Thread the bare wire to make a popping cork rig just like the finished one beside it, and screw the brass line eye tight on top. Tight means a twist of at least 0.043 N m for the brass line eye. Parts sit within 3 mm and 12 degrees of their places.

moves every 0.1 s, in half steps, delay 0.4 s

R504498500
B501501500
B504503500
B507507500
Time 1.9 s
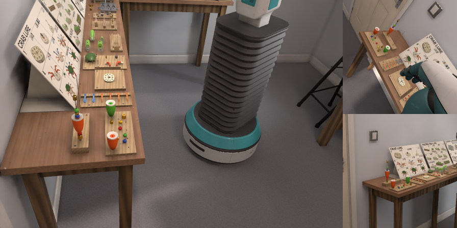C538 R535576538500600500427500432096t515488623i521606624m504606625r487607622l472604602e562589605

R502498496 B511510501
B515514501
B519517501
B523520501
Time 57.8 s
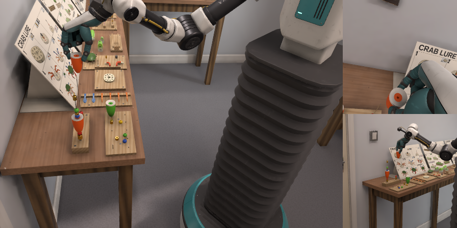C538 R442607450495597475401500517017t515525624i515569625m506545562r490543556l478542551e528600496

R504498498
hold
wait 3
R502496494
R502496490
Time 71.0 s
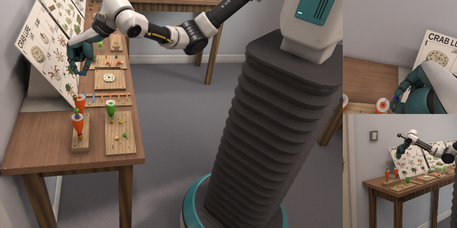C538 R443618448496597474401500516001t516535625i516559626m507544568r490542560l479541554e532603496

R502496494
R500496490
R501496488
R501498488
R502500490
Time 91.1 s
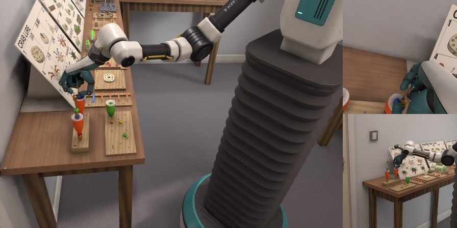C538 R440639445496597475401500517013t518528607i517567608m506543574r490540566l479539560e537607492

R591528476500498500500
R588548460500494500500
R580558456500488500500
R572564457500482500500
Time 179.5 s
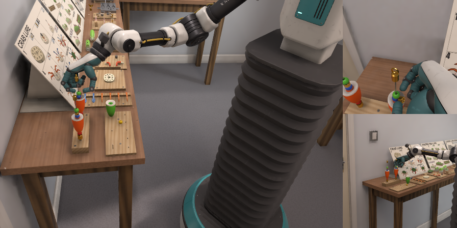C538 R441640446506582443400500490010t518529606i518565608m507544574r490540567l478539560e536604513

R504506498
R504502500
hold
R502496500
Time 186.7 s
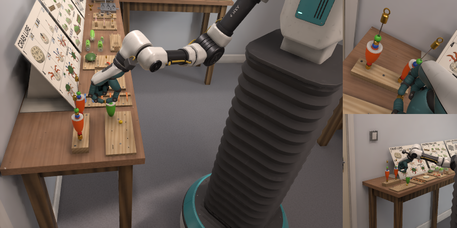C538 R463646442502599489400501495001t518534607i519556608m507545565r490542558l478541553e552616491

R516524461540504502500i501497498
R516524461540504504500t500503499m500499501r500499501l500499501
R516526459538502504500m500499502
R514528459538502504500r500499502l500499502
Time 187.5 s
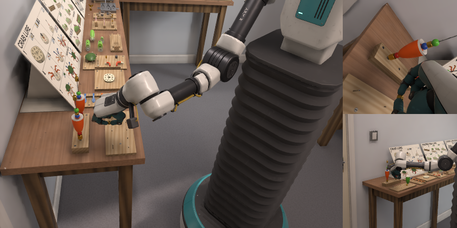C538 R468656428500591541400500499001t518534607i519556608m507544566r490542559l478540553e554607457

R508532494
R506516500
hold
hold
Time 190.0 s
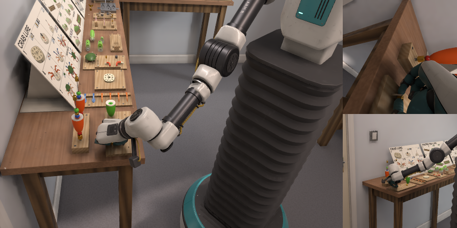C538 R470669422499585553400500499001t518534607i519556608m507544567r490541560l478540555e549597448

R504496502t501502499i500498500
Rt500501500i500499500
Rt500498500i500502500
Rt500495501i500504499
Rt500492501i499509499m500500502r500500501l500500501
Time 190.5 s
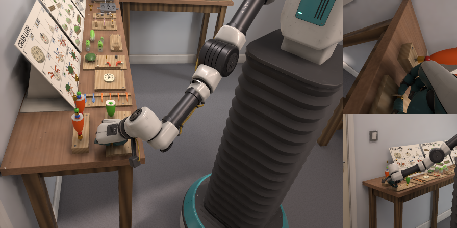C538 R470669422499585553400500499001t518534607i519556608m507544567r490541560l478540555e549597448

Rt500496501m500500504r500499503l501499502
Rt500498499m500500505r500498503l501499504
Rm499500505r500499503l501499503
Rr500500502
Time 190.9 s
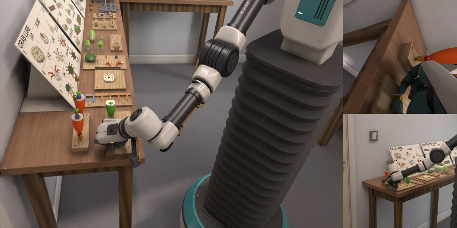C538 R470669422499585553400500499010t518528607i518562607m507544568r490541561l478540555e549597448

Rt500501500r500500502l500500501
R502494500m500500501r500500502
R502490500l500500501
R502486500
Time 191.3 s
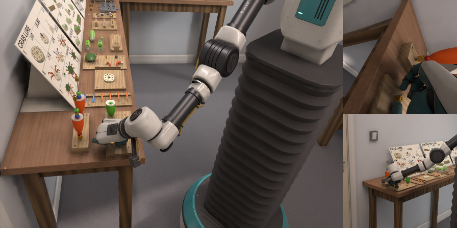C538 R470669422499585553400500499012t518528606i518566607m506544574r490540565l479539559e549597448

R504482498
R504474498
R504462498
R502448502498502502500
R502434504496508504500
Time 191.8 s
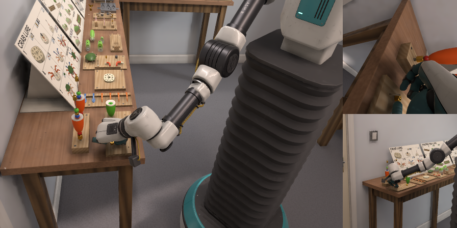C538 R470667422499585553400500499011t518529607i518566607m506543574r490540566l479539560e550598449

R500428508494516506500
R498432510490526508500
R495440514486532509500
R493444518484536509500
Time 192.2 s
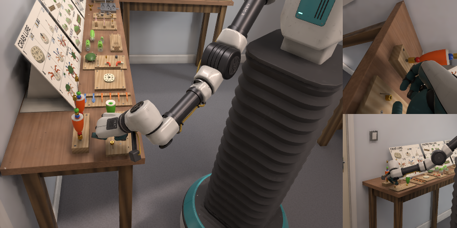C538 R470659422499585552400499501011t518529607i518566607m506543574r490540566l479539560e553602451

R491446522484536509500
R491448524484538509500
R491452526485536511500
R489452528486536509500
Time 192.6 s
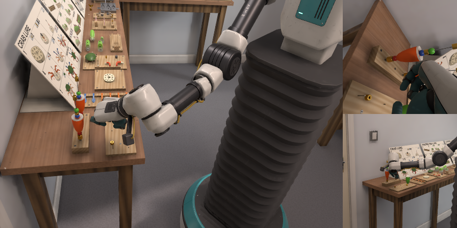C538 R469648424503589545402494518011t518529607i518566607m506543574r490540566l479539560e552602451

R489454532484536509500
R488454536484536509500
R488458537486536509500
R486456537485536511500
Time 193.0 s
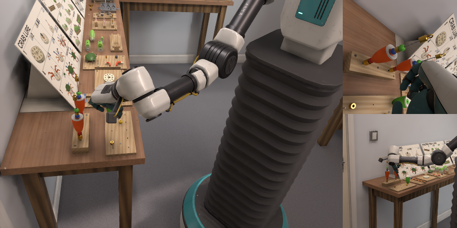C538 R467639429507594533410491542011t518529607i518566607m506543574r490540566l479539560e548600452

R486458535483536511500
R486458535484536509500
R484460533484536509500
R481462531484536509500
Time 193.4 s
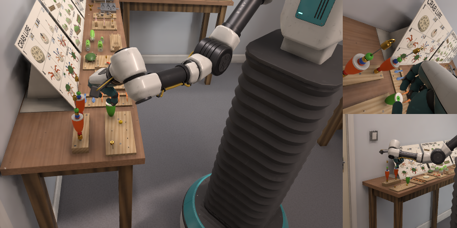C538 R464631436507598519426492566011t518529607i518566607m506543574r490540566l479539560e544599456

R473466529486534509500
R459468526488528507500
R447474522492518506500
R439482513
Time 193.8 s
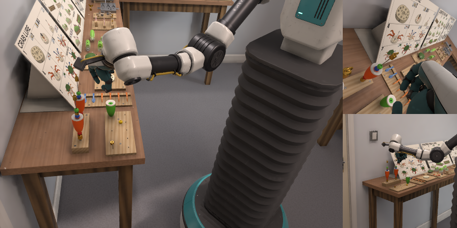C538 R461624441504600508442496581011t518529607i518566607m506543574r490540566l479539560e539597459

R444492505
R456498498
R474500497
R490498498500500502500
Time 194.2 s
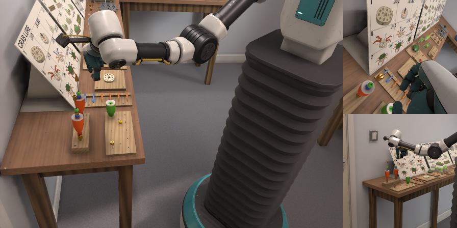C538 R450619446500600500457500590011t518529607i518566607m506543574r490540566l479539560e530589460

hold
hold
R502502500
R498508496
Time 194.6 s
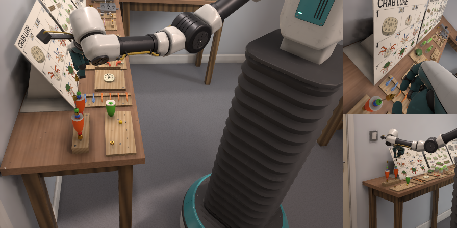C538 R443620445500600500457500590011t518529607i518566607m506543574r490540566l479539560e526582458

R498512494
R500514494500502500500
R502514498
R504514498
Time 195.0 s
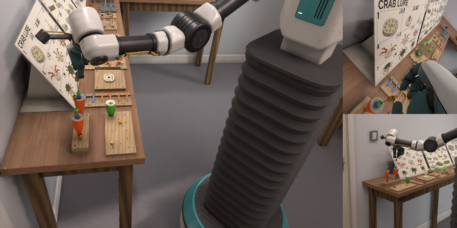C538 R442621445500600500457500590011t518529607i518566607m506543574r490540566l479539560e526582457

R504514500
R504514498
hold
hold
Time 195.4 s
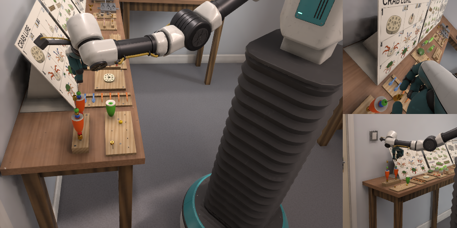C538 R442624445500600500458500591011t518529607i518566607m506543574r490540566l479539560e526581457

hold
hold
hold
hold
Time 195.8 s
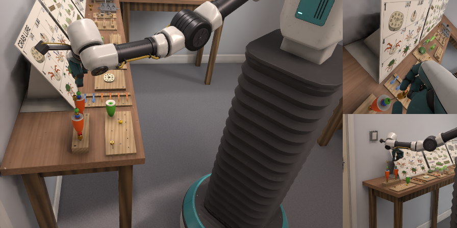C538 R442626444500600500457500590011t518529607i518566607m506543574r490540566l479539560e526581456

hold
hold
R506496504
R506494508
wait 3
Rt500504500i500496501
hold
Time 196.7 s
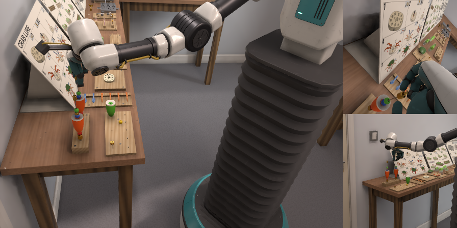C538 R442626445500600500457500590011t518529607i518566607m506543574r490540566l479539560e526582457

Rt500504500i500495500
Ri501494500
Rt500502500
Ri501495500
hold
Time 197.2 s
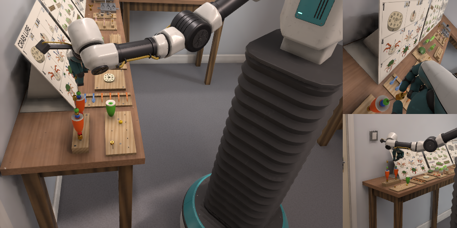C538 R442626445500600500457500590005t518532607i518562608m506543574r490540566l479539560e526582457

Rt501504497i501494496m500500499r500501499l500500499
Rt501512493i502488492m500500497r500500497l500500497
Rt502517489i503484488l501500497
Ri503485490m500500497r500500497l501501497
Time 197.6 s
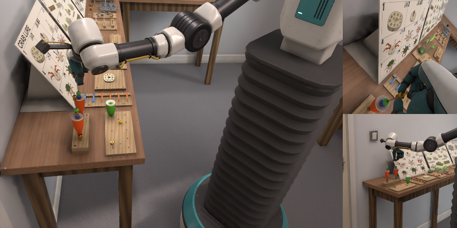C538 R442626445500600500457500590002t518534607i519557609m506543574r490540566l479539560e526582457

Rt502517490i503483489m500500497r500500497l501501497
R504496500500498500500m500500497
R504496500500488500500m500500497r500500497l500500498
R504496502500476500500m500500497r500500497l500500498
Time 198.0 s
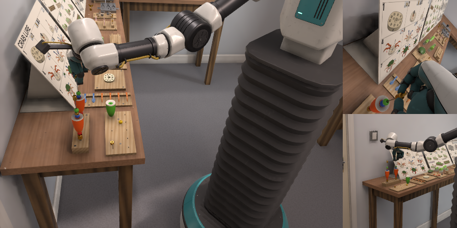C538 R442626445500600500457500591000t518535606i519556607m506543571r490540563l479539556e526582457

R504496502500468500500
R502494502500462500500m500500497r499501498l500501498
R502494502500452500500
R502494502500442500500
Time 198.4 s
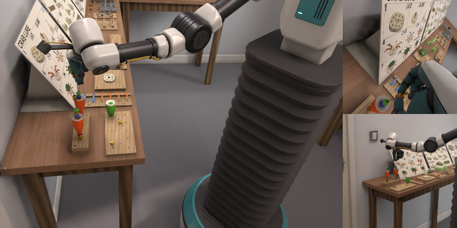C538 R442626445500600501451499587000t518535606i519556608m506544567r491540559l479540554e528585459

R502496500498424500500m500501498r500501499l500501499
R502498500498412500500
R500498500500404500500
R500498498500402500500r500501499
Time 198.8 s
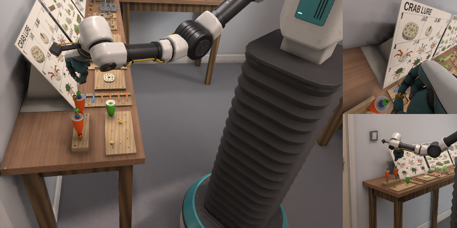C538 R442626446500600501426499568000t519535606i519556608m506544564r490541558l479541552e531594465

R500498498500402500500
R502498498498402500500
R502496498498400500500
R504496496500400498500
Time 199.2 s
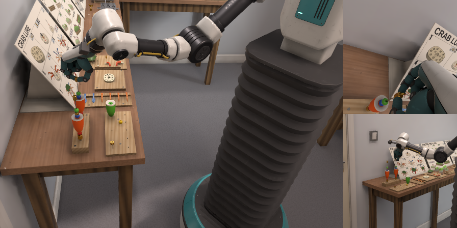C538 R441626446500600501401499512000t521535606i519556608m506545563r490542557l478541551e533602480

R504496496500400498500
R502496496498402498500
R500496498498402500500t500514492i503487493r500501499
R502496498498404500500
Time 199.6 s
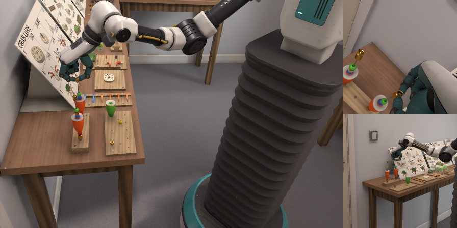C538 R441626445499600501415500448000t521536606i519555608m506545563r490542556l478541551e529600494

R504496498498414500500t498502502i500501503m500499512r500498510l501498509
R504496500500522500500t498503502
Rt498501500i500499500m500500509
Rt501509494i502490494m500501500r500500501l499500500
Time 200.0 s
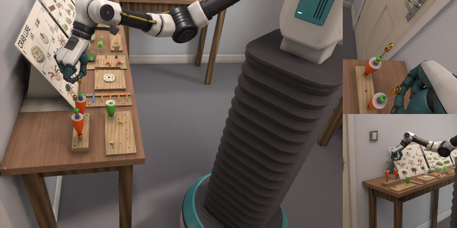C538 R441627444499600500465500406000t520540605i520550606m506545563r490543556l478541551e521590495

Rt502515489i503484489m500500497r500500497l500500497
Rt502517488i504483487m500500497
Rt502516489i503486489m500500497r500500497l501501497
R504496498500502502500t502514491i503488491r500500499l501501499
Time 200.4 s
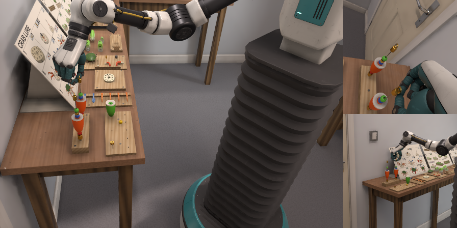C538 R441627445500600500457500410000t518540606i519551608m506544573r490540566l479539559e522592497

R504496498500504502500t501505496i501499496m500500501r500500501l500500501
R506496500500526500500t500493501i499510500r500500502
R506496500500560500500t499489501i498514501r500501503
R506496500500588500500t499489502m500500504r500500502l500500502
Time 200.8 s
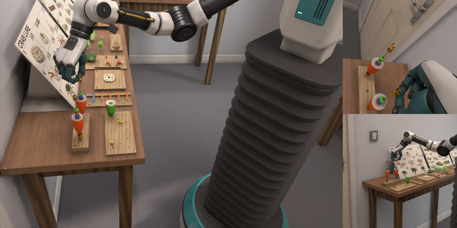C538 R440627444499600500456500410000t518541606i519550607m507544569r490540562l479540556e522592497

R506496500500602502500t500493501r500500502
R504496500500608502500t500497500m500500502
R504496500500610502500t500499499l500500501
R504494498500610502500l500499501
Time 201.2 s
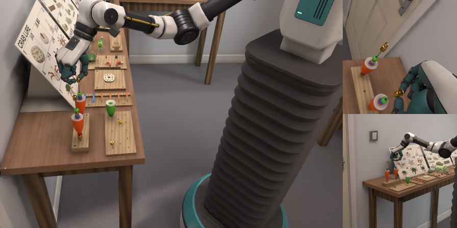C538 R441627445500600501428500430006t518532607i518562608m507544572r490541565l479540558e527598497

R504496498502610502500
R506496498502612500500
R506496500502610500500
R504494500502606500500
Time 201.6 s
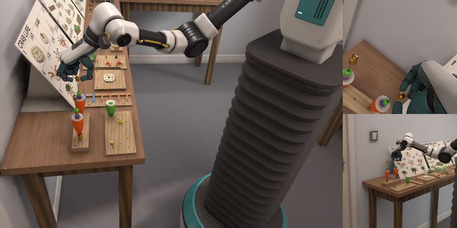C538 R441626445500600500400500495010t517529606i518564608m507544574r490540566l478539559e533603484

R504494500502596500500
R506494498502584500500
R506494500502562502500
R506494500502534502500
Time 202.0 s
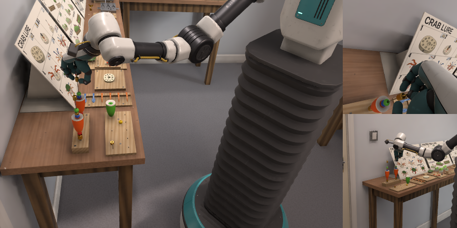C538 R442627445500600500428500570010t517529606i518564608m507544574r490540566l478539560e532595466

hold
hold
hold
Rt500505500i501495500
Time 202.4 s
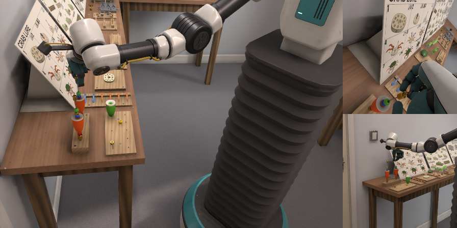C538 R442626445499600501457499590010t517529606i518564608m507544574r490540566l478539560e527582457

hold
Ri500495500
Rt500502500i500495500
Ri500495500
Ri500499499
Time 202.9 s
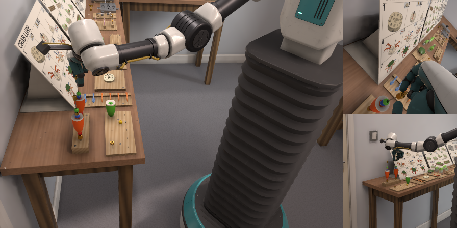C538 R442626445499600501457499590007t517531606i518562608m507544574r490540566l478539560e527582457

Rt501505497i502494496m500500499r500500499l501500499
Rt502513492i503488491m500500497r500500497l501500497
Rt503518489i504483488
Rt502517490m500500497r500500497l501500497
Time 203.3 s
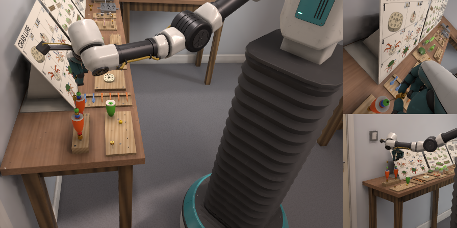C538 R442626445499600501457499590002t517534607i518557609m507543574r490540566l478539560e527582457

Rt502518489i504482488m500500497r500500497l501501497
Rm500500497
Rm500500497r500500497l500500498
Rm500500497r499500497l500500498
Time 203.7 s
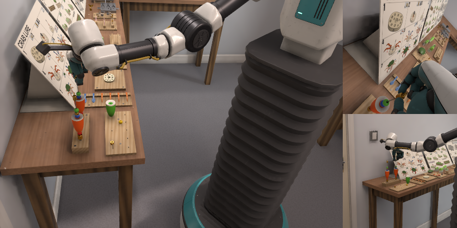C538 R442627445499600501457499590000t518535606i519557607m507544571r491540563l479539557e527582457

hold
Rm500500497r500501498l500501498
hold
hold
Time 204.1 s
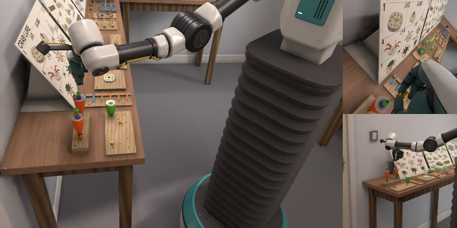C538 R442626445499600501457499590000t518536606i519557608m507544567r490540559l479539554e527582457

R502496500500492500500m500501498r499501499l500501499
R502496500500482500500
R502496502500474500500
R502496502498474500500r500501499
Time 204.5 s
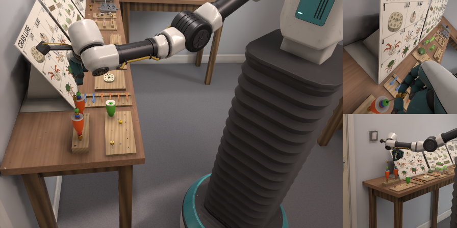C538 R442626445499600501457499590000t518536606i519557608m507544564r491541557l479540552e527582457

R502496502498474500500
R502496502500474500500
R502496500500474500500
R502498500500474500500
